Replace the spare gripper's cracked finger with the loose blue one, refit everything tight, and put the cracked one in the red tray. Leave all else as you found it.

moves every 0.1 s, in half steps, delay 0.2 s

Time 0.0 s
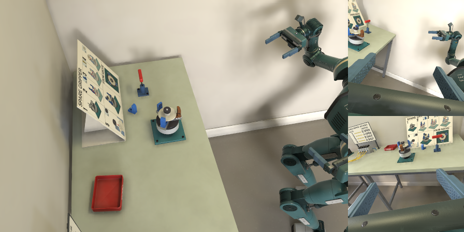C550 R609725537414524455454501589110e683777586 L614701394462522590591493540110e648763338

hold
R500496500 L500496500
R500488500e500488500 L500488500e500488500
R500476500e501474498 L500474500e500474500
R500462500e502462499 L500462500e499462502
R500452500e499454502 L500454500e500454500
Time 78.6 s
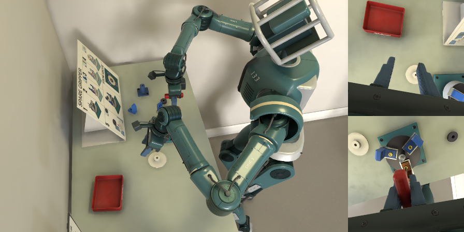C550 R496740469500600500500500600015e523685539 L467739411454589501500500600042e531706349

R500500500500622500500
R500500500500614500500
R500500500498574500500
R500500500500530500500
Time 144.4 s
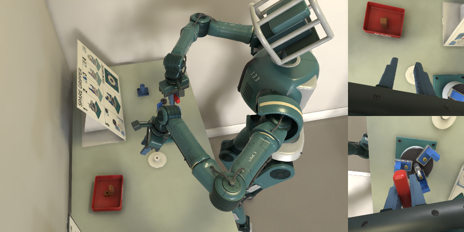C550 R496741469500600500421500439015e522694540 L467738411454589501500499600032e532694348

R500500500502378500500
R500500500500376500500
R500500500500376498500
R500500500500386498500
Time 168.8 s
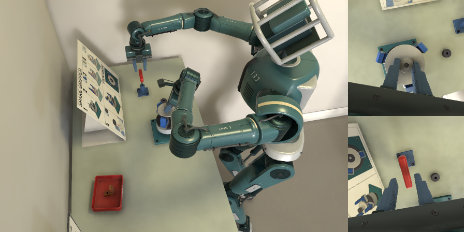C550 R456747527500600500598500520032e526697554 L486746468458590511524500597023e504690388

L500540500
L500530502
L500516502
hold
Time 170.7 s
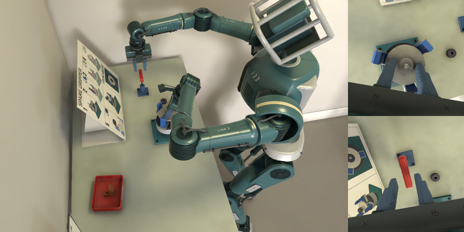C550 R456747527500600500598500520032e526697554 L486753468457590511524500597036e503694388

R504498498500488500514 L500494500
R508494494500470500500 L498484500500502498500
R518492488500444500500 L498468500
R528494482500422500500 L500454500
R536498477500406500500 L500448498
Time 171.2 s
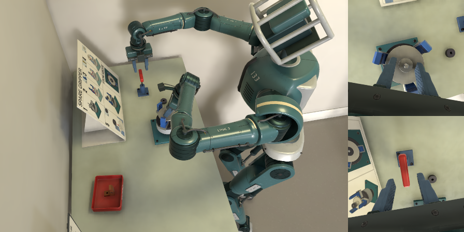C550 R457747526500600500594500535046e526696555 L486751468458590511524499597036e503694388

R538498475500400500500 L498450494498498500534
R540500475502398498500 L488460472498496500500
R540500475502396498500 L479472448500494500500
R538502473500396498500 L471488420500490502500
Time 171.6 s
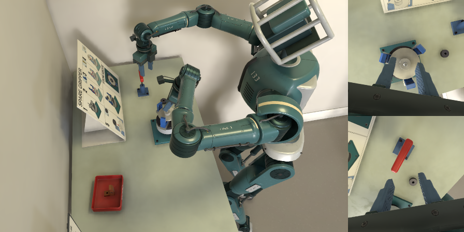C550 R465746521499600500551501586046e529696560 L486741467458590510524500597042e504689387

R538502473500398500500 L465496403500488502500e541504415
R536510475500396500500 L462500393500488502500e551506411
R530518482500398498500 L462500391500486500500e555512415
R522530486500398498500 L460502391500486500500e557512425
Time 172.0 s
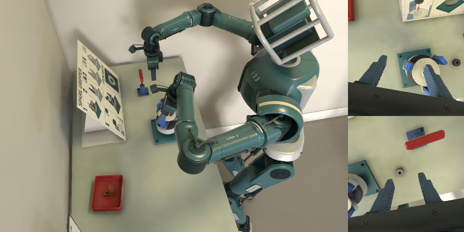C550 R473746516499600500478499598046e531697563 L479738449456590507516500599070e510689373

R516538490500398498500 L460502393500486502500
R514544492500398498500 L460500395498488502500
R512544492500398500500 L464500401498488502500
R512546494500396500500 L473500424500490502500
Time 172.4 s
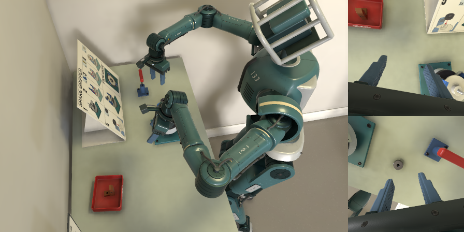C550 R477753513500600500417500556046e532700565 L472738426455589504507499600070e522691357

R512544494500398500500 L483500450500494502500
R512544494500398498500 L490500476
R512544492500398500500
R512546492500398500500
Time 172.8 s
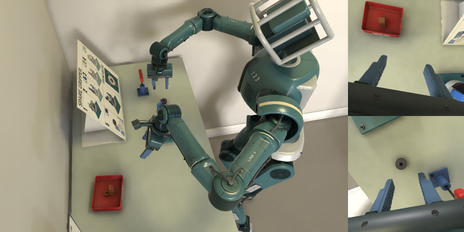C550 R480762512500600500401500485046e532704566 L467738411454589501501500600070e531694348

R512540494500406500500
R508530496502426498500
R506520496500452500500
R502510498500476500500
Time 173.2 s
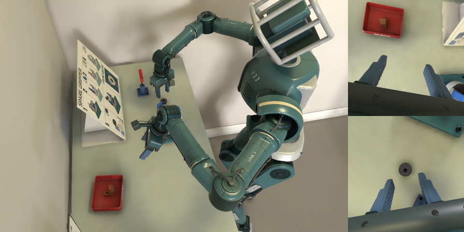C550 R483771510500600500434500425046e533708566 L466738411454589501501500600070e531694348

hold
R500500500
hold
R500500500
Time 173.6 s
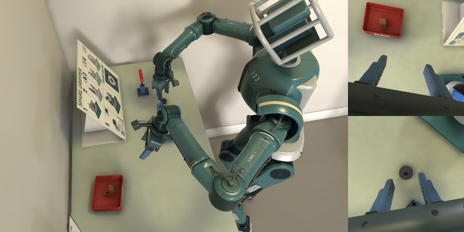C550 R483773510500600500447500415046e533709565 L466738411454589501501500600070e531694348

R500506500
R500516500
R500528500
R498538502
R498540502
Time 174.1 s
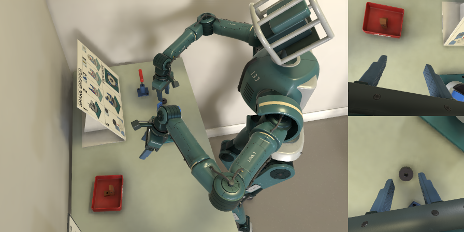C550 R483775510500600500447500415046e533710565 L466738411454589501501500600070e531694348

R500536500
R500524500
R500514500
hold
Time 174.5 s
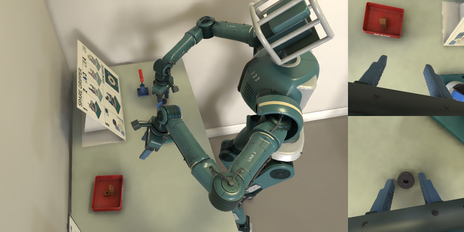C550 R483783510500600500446500416046e533714564 L466738411454589501501500600070e531694348

hold
hold
R500500500500500500471
hold
hold
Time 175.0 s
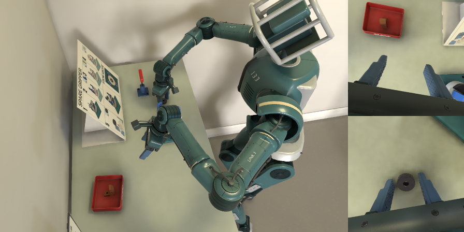C550 R483784510500600500446500416046e533715564 L466738411454589501501500600070e531694348

hold
hold
hold
hold
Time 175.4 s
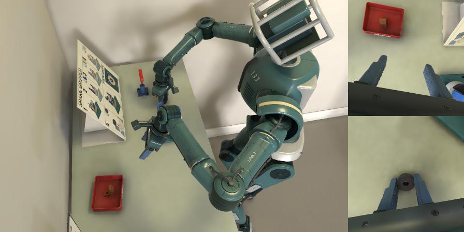C550 R483784510500600500446500416029e533715564 L466738411454589501501500600070e531694348

hold
R500490498
R500478498
R500460500
R502446500500498500500
R500430492500486500500
R502420482500474500500
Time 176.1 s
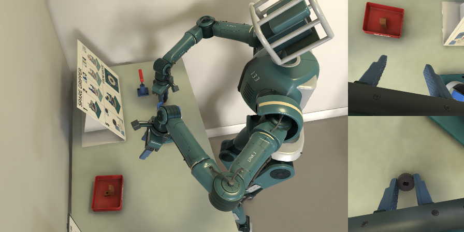C550 R483780510500600500447500415029e533713565 L466738411454589501501500600070e531694348

R504402468500456500500e488444488
R507394458500444498500
R507392446500436498500
R509400436500434500500
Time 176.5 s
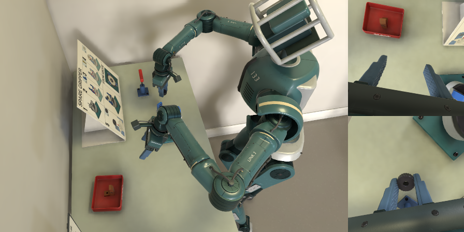C550 R483763506500600500463500407029e531704564 L466738411454589501501500600070e531694348

R511426416500434500500
R514454400500436500500
R514478388500436500500
R516494388500440500500
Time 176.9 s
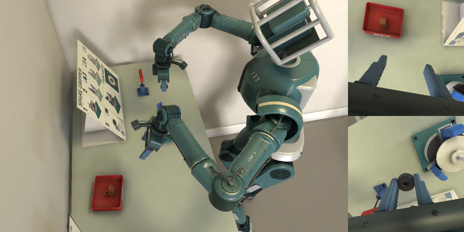C550 R485743493500600500510500401029e527694555 L466738411454589500501500600070e531694348

R513512410500454500500
R507526442500470500500
R504530476500486500500
R500524494
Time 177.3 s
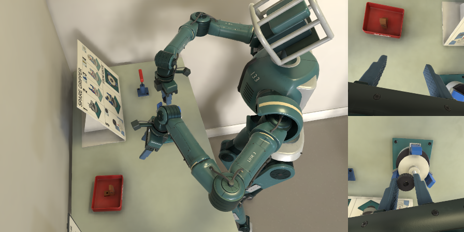C550 R489741471500600500550500413029e522693538 L466738411454589501501500600070e531694348

R500514500
hold
hold
hold
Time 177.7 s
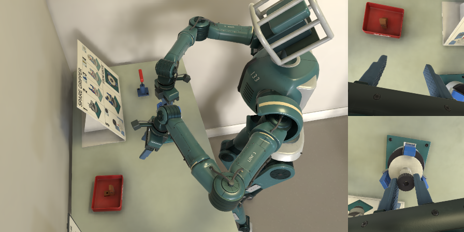C550 R489746468500600500555500417029e521695535 L466738411454589501501500600070e531694348

R500500500500496500500
R500500500500492500500
R500502500500484500500
R500502500500476500500
R500504500500472500500
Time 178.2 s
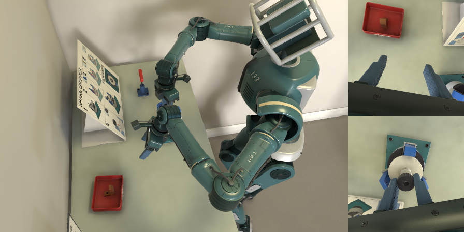C550 R489746468500600500557500418029e521696535 L466738411454589501501500600070e531694348

R498504500500470500500
R498506502500474500500
R500508500500482500500
R500510500500490500500
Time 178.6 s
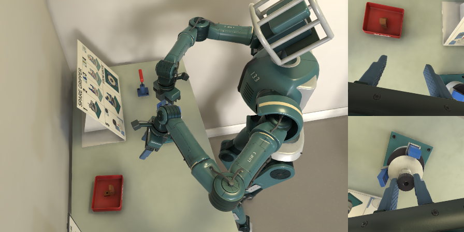C550 R489747468500600500572500431029e521696535 L466738411454589501501500600070e531694348

R500512500
R500512500
R500510500
R500508500
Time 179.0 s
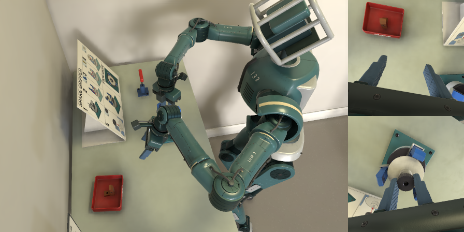C550 R489749468500600500578500437029e521697535 L466738411454589501501500600070e531694348

hold
hold
R500502500500548500500
R500502500500596500500
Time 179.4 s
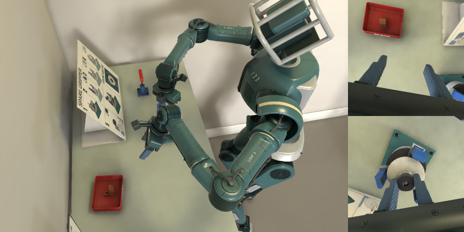C550 R489751468500600500578500437029e521698536 L466738411454589501501500600070e531694348

R500502500500618502500
R500502500500620502500
R500502500500620502500
R500502500500620502500
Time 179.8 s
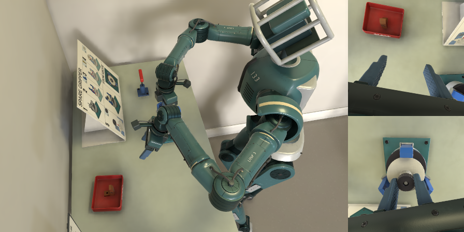C550 R489751468500600500534500406029e521698535 L466738411454589501501500600070e531694348

R500502500500620502500
R500502500500622502500
R500502500500620502500
R500502500500622502500
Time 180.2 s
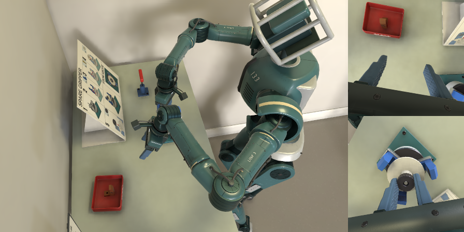C550 R489751468501600500449500414029e521698535 L466738411454589501501500600070e531694348

R500502500500620502500
R500502500500620502500
R500502500500620502500
R500502500502620502500
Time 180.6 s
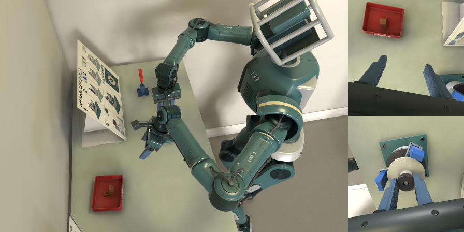C550 R489751468501600500401501484029e521697536 L466738411454589501501500600070e531694348

R500502500502620502500
R500502500502620502500
R500502500502622502500
R500502500502620502500
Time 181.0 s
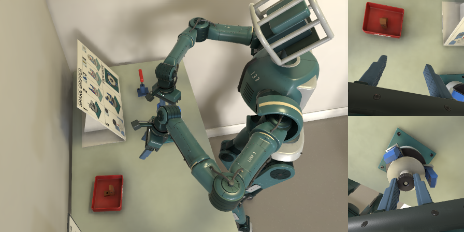C550 R489751468501600500424501565029e521697536 L466738411454589501501500600070e531694348

R500502500502620502500
R498502500502620502500
R498502500502622502500
R498502500502622502500
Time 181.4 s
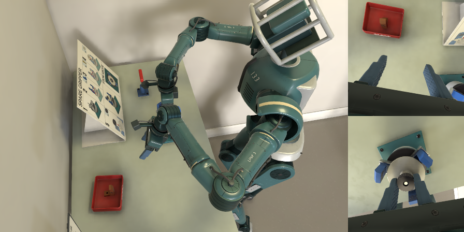C550 R489751468501600499500501600029e521696536 L466738411454589501501500600070e531694348

R500502500502620500500
R500502500500618500500
R500502500500620500500
R500502500500612500500
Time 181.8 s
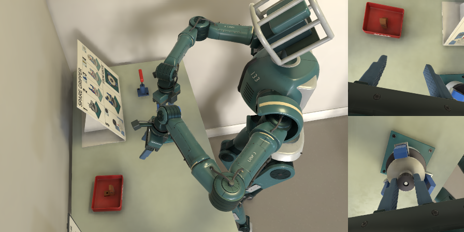C550 R489751468500600499577500563029e521695536 L466738411454589501501500600070e531694348

R500502500500572500500
R500502500500528500500
hold
hold
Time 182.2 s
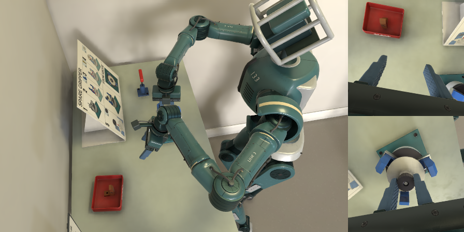C550 R489751468500600500600500495029e521695536 L466738411454589501501500600070e531694348

R500502500500500500510
R500502500500500500509
hold
hold
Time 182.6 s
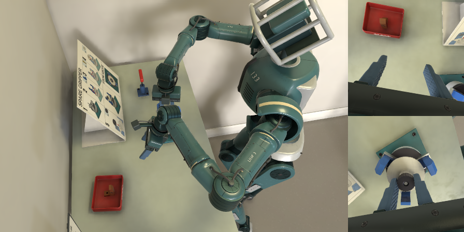C550 R489751468500600500600500493033e521695536 L466738411454589501501500600070e531694348

R500498500500492500500
R500500500500452500500
R500500500500408500500
R500500500502386500500
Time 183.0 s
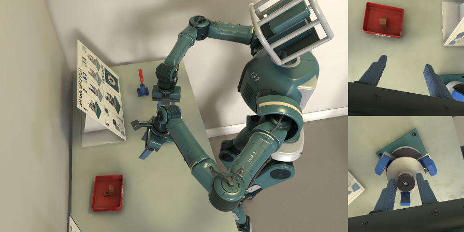C550 R489751468500600500600500495038e521695536 L466738411454589501501500600070e531694348

R500500500502382500500
R500500500500382500500
R500500500500384500500
R500500502500382500500
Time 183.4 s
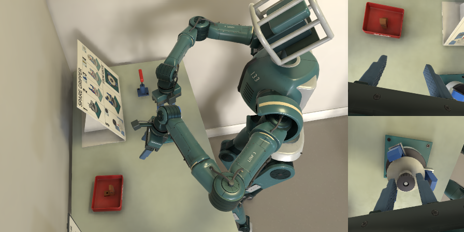C550 R489751468500600500577500564038e521695535 L466738411454589501501500600070e531694348

R500500500502380500500
R500500500502382500500
R500500500500382498500
R500500500500382498500
